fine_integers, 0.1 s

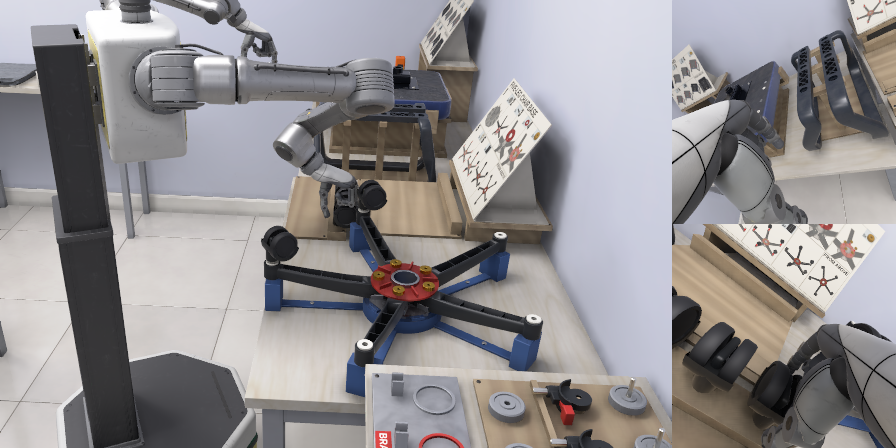R 523 -86 850, 12 -6 -99, 90 -42 14, 45, tips 12 8 134, 16 91 136, 7 47 80, -11 44 71. L 486 521 1093, 0 0 -100, -100 0 0, 53, tips 11 -4 134, 17 -98 136, 7 -47 80, -11 -44 71. Base. Camera -138 -1511 1620, 36 81 -46, 92 -39 4
52320,-8564,84989,25478,16295,1126,4499,1155,780,13427,1630,9076,13552,656,4723,7957,-1062,4365,7086,48636,52099,109252,22157,-22259,28,5269,1092,-370,13384,1650,-9780,13560,696,-4737,7998,-1060,-4371,7117,0,0,0

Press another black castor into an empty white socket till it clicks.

52311,-8551,84945,25483,16298,1125,4178,1198,1242,13420,1630,9317,13551,653,4750,8010,-1062,4375,7086,48645,52114,109240,22157,-22258,15,5296,1039,-370,13380,1651,-9765,13561,697,-4738,8007,-1063,-4398,7081,2,3,0
